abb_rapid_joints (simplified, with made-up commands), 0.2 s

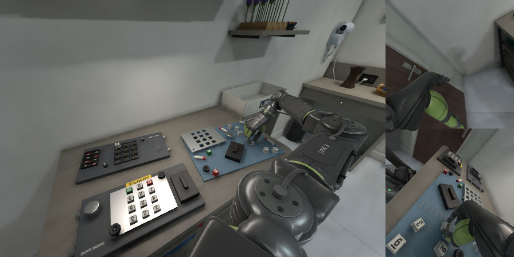R joints 90 113 -95 59 128 -97 -106, 144 -673 31, 0 1 -100, 60 80 0, 9, tips 15 30 124, 15 64 126, 7 43 74, -10 40 66, -21 39 60. L joints 18 86 20 110 87 -93 19, 383 443 227, 0 0 -100, -100 0 0, 96, tips 15 12 123, 21 -106 124, 4 -106 125, -13 -107 122, -28 -104 102. Torso joints 290. Base. Head -54 35. Camera 70 -72 476, 48 -66 -58, -81 -58 0
T_ROB_R: MoveAbsJ [90.2,112.5,-94.9,59.2,127.9,-96.9,-105.8], v10, fine, tool0;
T_ROB_R: g_MoveTo 9.0;
T_ROB_R: Set_thumb [14.9,29.6,124.2];
T_ROB_R: Set_index [15.4,63.8,125.6];
T_ROB_R: Set_middle [6.6,43.4,74.1];
T_ROB_R: Set_ring [-9.7,40.1,66.0];
T_ROB_R: Set_little [-21.4,38.7,59.8];
T_ROB_L: MoveAbsJ [18.3,86.4,20.3,110.4,87.4,-92.7,19.2], v10, fine, tool0;
T_ROB_L: g_MoveTo 96.0;
T_ROB_L: Set_thumb [15.0,12.0,123.1];
T_ROB_L: Set_index [21.1,-105.6,124.2];
T_ROB_L: Set_middle [4.0,-106.2,125.3];
T_ROB_L: Set_ring [-12.6,-106.9,121.5];
T_ROB_L: Set_little [-28.1,-104.4,102.2];
Set_torso [290.1];
Set_base [0.0,0.0,0.0];
Set_head [-54.3,35.2];

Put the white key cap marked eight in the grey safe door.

T_ROB_R: g_MoveTo 3.5;
T_ROB_R: Set_thumb [14.9,33.4,124.2];
T_ROB_R: Set_index [15.3,58.6,125.6];
T_ROB_R: Set_middle [6.6,43.0,73.9];
T_ROB_R: Set_ring [-9.8,40.2,65.2];
T_ROB_R: Set_little [-21.2,38.6,59.9];
Set_base [0.0,-0.2,0.0];
